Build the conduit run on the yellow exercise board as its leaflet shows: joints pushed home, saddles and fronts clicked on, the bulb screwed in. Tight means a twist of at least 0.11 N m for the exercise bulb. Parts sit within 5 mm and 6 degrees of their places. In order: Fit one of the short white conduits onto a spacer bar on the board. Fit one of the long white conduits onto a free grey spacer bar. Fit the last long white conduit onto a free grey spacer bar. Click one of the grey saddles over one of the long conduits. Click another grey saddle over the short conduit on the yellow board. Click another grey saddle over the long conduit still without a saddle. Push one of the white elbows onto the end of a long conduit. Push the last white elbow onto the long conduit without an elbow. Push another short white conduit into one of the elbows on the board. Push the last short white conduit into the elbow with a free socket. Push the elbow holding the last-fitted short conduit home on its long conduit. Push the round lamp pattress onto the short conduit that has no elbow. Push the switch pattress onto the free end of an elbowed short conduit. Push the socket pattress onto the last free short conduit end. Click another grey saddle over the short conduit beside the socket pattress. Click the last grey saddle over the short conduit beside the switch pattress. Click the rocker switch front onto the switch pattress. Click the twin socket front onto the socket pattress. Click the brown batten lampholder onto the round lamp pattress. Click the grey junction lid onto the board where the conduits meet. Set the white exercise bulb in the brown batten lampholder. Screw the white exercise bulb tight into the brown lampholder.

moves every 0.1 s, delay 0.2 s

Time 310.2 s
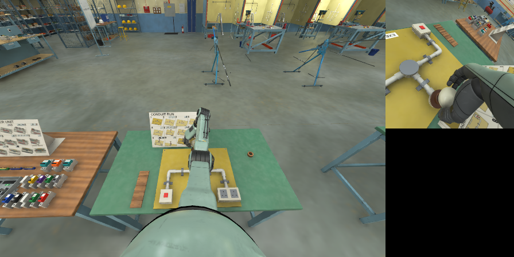C545 R504691403526596511411528464066t520514649i531598650m508599650r487548580e508626327 E500545

R501500497501459497500
R501500498502461497500
R502500499502468498500
R502500499501477499500
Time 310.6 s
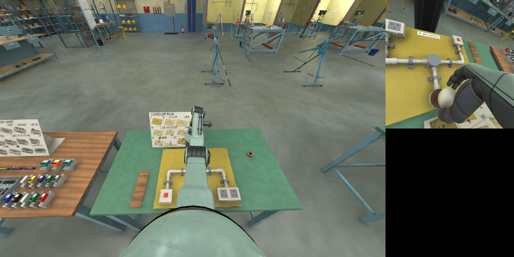C545 R504691403517595528450532420066t520514649i531598650m508599650r487548580e504624328 E500545

R501500499500489499500
hold
hold
Rt500501500i500499500m500499500
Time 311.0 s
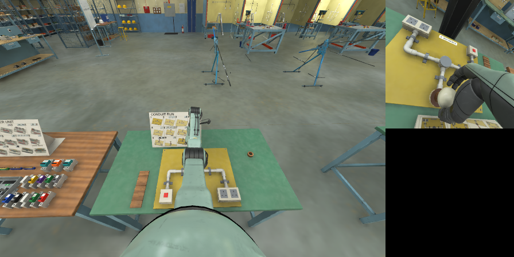C545 R504691403511594532468534411066t520514649i531598650m508599650r487548580e502625328 E500545

R500500500500501500500t500505500i500495500m500496500
R500500500501502500500m500495500
Rt500505500i500495500m500495500
R500500500500502500500t500499500i500495500m500495500
Ri500495500m500495500
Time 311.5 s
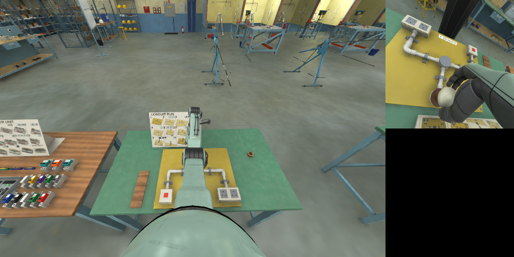C545 R504691403512594532467534412058t520517649i530594650m508595650r487548580e502626327 E500545

R500500500500501500500i500495500m500495500
R500500500500503500500i500495500m500495500
R500500500500510500500i500496500m500495500
R499499501500518500500i500495500m501500500
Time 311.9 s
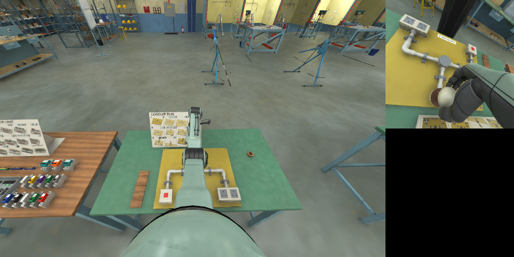C545 R504691403513594532465534413054t519515649i530588650m508589650r487548580e502625328 E500545

R498499502500527500500t500505500i500499500m500499500
R498500502500535500500t501510499i500498499m500498499r500500498
R498500502500539500500t501515499i499497499m499494498r500500496
R498500503500541500500t501514499i499495499
